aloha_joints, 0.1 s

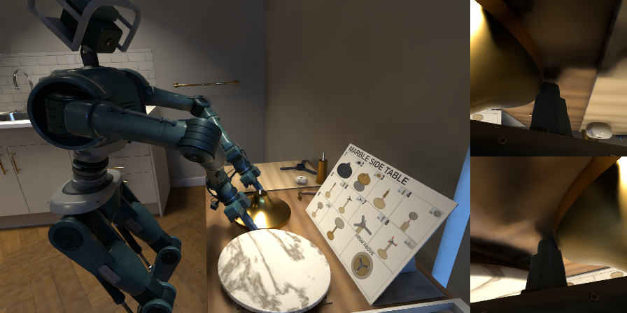R joints 81 17 -130 94 -143 67 -53, 490 -132 21, 54 -22 -81, 35 94 -3, 0. L joints 73 25 -116 81 35 -39 75, 569 101 25, 56 -15 -81, 31 95 4, 0. Torso joints 400. Base. Camera 374 -864 559, 8 93 -35, 99 -10 -4
[1.282, 0.438, -2.018, 1.416, 0.604, -0.683, 1.301, 0.00, 1.408, 0.297, -2.275, 1.642, -2.488, 1.163, -0.933, 0.00, 0.400, 0.000, 0.000, 0.000]

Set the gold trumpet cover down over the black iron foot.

[1.281, 0.445, -2.016, 1.423, 0.619, -0.641, 1.282, 0.00, 1.412, 0.317, -2.276, 1.671, -2.523, 1.135, -0.926, 0.00, 0.400, 0.000, 0.000, -0.001]
